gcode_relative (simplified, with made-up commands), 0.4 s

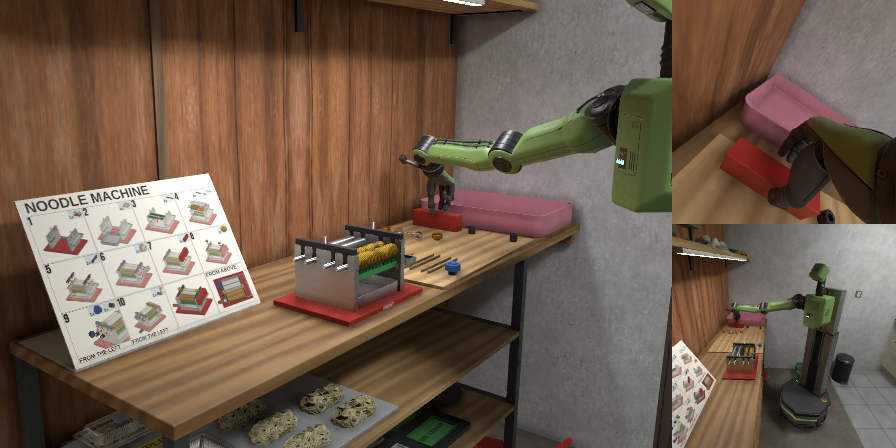R 331 -778 72, 0 -5 -100, -68 -74 3, 46, tips 15 16 125, 24 77 125, 6 77 125, -10 40 66. Base. Camera 725 1212 469, -4 -98 -22, -100 4 0

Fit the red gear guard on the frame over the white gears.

G91 G1 X0.2 Y-0.4 Z-1.5 A0.0 B0.0 C0.0 S46.1
